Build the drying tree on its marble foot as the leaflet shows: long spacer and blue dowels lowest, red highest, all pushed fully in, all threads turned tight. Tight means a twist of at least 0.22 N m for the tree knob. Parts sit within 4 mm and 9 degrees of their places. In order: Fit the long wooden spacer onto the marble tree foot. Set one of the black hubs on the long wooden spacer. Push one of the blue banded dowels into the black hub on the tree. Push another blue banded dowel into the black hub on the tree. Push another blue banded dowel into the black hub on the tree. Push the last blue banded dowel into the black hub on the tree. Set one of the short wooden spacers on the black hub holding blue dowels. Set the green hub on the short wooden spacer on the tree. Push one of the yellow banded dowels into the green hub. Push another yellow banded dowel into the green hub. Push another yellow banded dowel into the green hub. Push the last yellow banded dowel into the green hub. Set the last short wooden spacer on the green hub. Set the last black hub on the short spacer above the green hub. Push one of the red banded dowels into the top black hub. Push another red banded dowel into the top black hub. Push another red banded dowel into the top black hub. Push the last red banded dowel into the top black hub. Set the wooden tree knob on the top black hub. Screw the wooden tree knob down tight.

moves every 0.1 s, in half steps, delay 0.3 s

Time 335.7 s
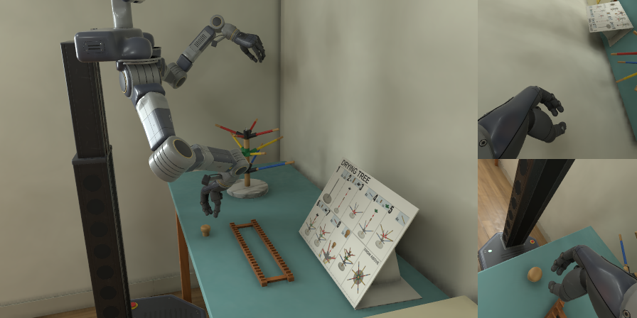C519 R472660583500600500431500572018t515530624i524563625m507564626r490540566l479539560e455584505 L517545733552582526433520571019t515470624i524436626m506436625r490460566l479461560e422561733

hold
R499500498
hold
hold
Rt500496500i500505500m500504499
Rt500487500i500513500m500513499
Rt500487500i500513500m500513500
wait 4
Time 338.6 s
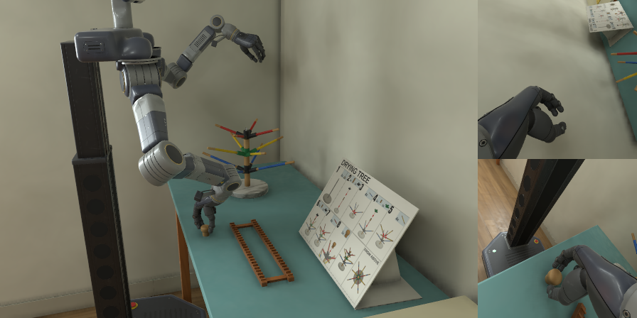C519 R466671577500600500431500572035t515522624i524572625m507572625r490540566l479539560e448587503 L517545733552581526433520571019t515470624i524436626m506436625r490460566l479461560e422561733

Rt500499500i500495500m500497500
Rt500503499i499499499m500498499
Rt500509498i499498499m500497498r500500498l500500498
Rt501514497i499497499m499495498r500500497
Ri499495499l501500497
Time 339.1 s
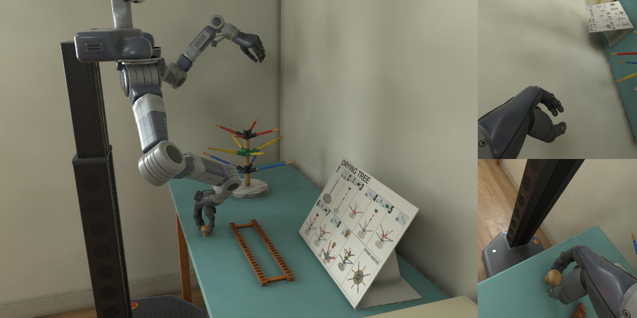C519 R466671577500600500431500572028t515523624i524566626m507567626r490540566l479539560e448587503 L517545733552581526433520571019t515470624i524436626m506436625r490460566l479461560e422561733

R497498499i499494499m500494498r500500497
R497492499m500493498r500500497l501501498
R499482498r500500497l500500498
R499470498t501512497r500500497l500500498
R499460498
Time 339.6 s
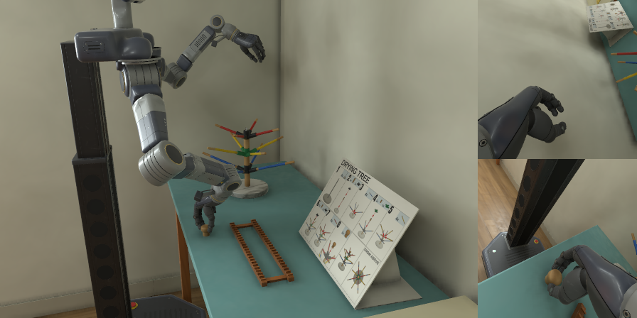C519 R466671577500600500431500572026t515525624i523566625m506567625r490540563l479539556e448587503 L517545733552582526433520571019t515470624i524436626m506436625r490460566l479461560e422561733

R499458498i499494498r500500497l500501498
R497462499l500501498
R497476499t501513497r499501498l500501498
hold
Rl500501499
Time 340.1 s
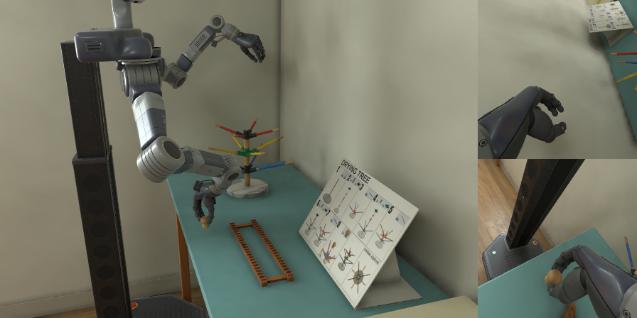C519 R466661577500600500431500572025t515525624i523566625m506566625r491540558l479540553e448583501 L517545733552581526433520571019t515470624i524436626m506436625r490460566l479461560e422561733

Rr500501499
hold
hold
Rt500513497r500502499
hold
R500500500
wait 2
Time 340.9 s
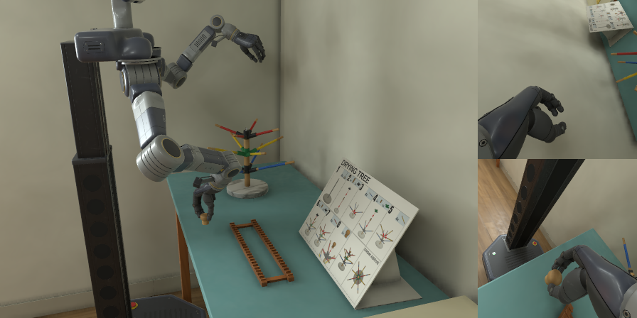C519 R466660577500600500431500572025t515525624i523566625m506566625r490542556l478542551e448582500 L517545733552582526433520571019t515470624i524436626m506436625r490460566l479461560e422561733

hold
R497476523500502500500
R499452548500504500500e530498510
R500444566500510500500e539502518
R500446577500514500500
R501446583502516499500
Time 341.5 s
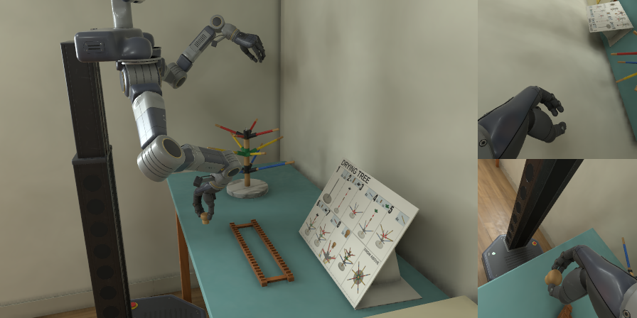C519 R466658579500600500431500573025t515525624i523566625m506566625r490543556l478542551e449582501 L517545733552581526433520571019t515470624i524436626m506436625r490460566l479461560e422561733

R501444583502518499500
R502442581502520499500
R505440577502520499500
R508438575500520500500
R510436574500520500500
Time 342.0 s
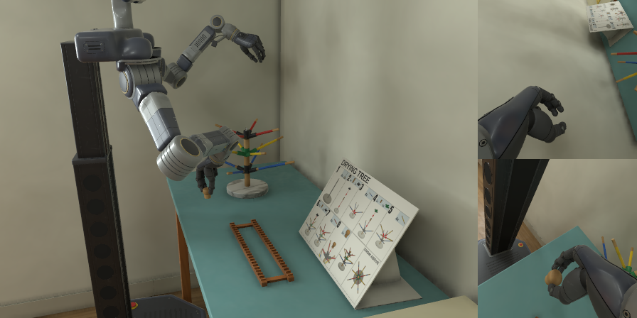C519 R467643600500600500441500581025t515525624i523566625m506566625r490543556l478542551e460585508 L517545733552582526433520571019t515470624i524436626m506436625r490460566l479461560e422561733

R513434572502522499500
R515432568502522499500e557484559
R517430567502522499500e560474560
R521428565502522499500
R524428563500522500500
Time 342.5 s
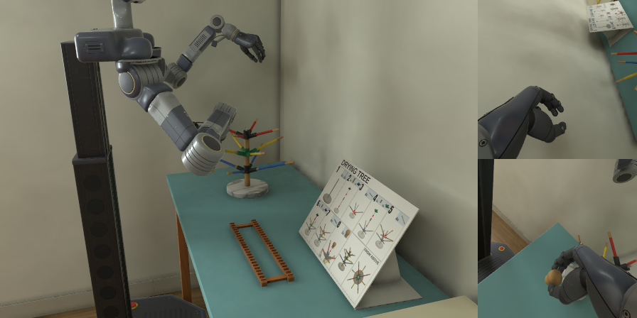C519 R469626621500600500458500591025t514525624i523566625m506566625r490543556l478542551e474587523 L517545733552582526433520571019t515470624i524436626m506436625r490460566l479461560e422561733

R528430562500520500500
R531434563503520501500
R534436564503520501500
R539442565500520500500e534450564
R546448568500520500500e528450565
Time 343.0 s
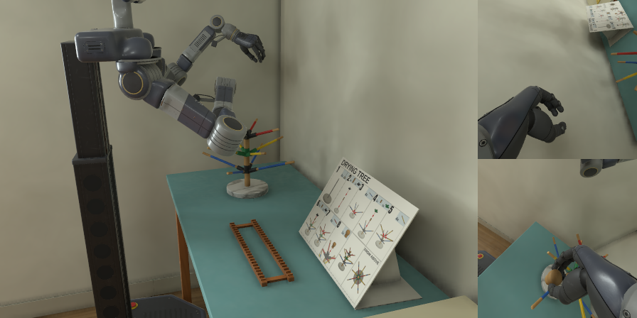C519 R476606639501600500476501597025t514525624i523566625m506566625r490543556l478542551e489578541 L517545734552581526433520571019t515470624i524436626m506436625r490460566l479461560e422561733

R551460569502520499500e518460564
R557472571502518499500e511466564
R559484570502516499500e505472562
R557498563502516499500e500480558
R546516549502514499500
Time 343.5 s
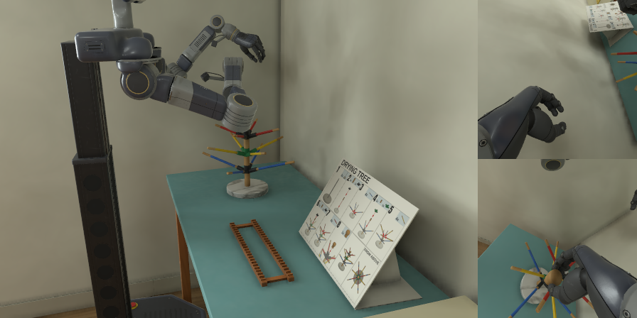C519 R486593657500600500493500600025t514525624i523566625m506566625r490543556l478542551e497566560 L517545734552581526433520571019t515470624i524436626m506436625r490460566l479461560e422561733

R534530533502510499500
R518538515
R505534501502502499500
R498520497
hold
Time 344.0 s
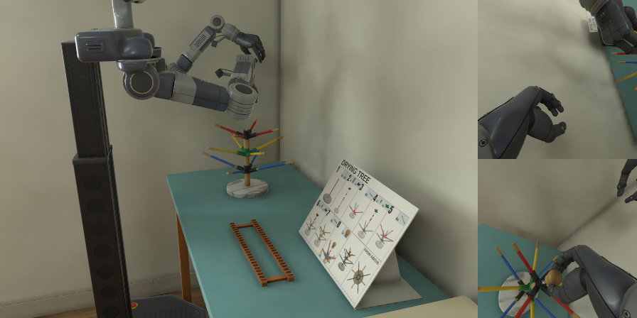C519 R502593675499600500508500600025t514525624i523566625m506566625r490543556l478542551e497562573 L517545734552582526433520571019t515470624i524436626m506436625r490460566l479461560e422561733

hold
hold
hold
hold
hold
hold
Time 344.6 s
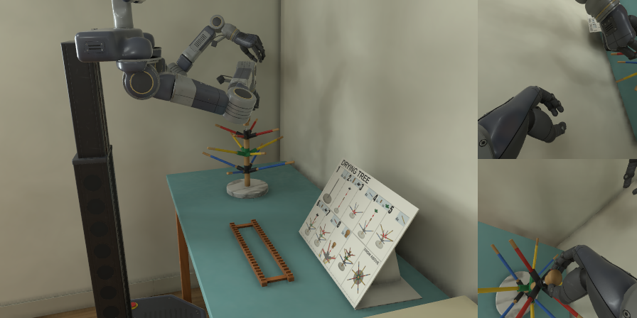C519 R502598675499600501509499600025t514525624i523566625m506566625r490543556l478542551e496565573 L517545734552582526433520571019t515470624i524436626m506436625r490460566l479461560e422561733

hold
R498498497
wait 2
R497500495
R497504495499500498500
R497506495
R498506497
R498506497t502513497m500493497
R498506497
R498504497
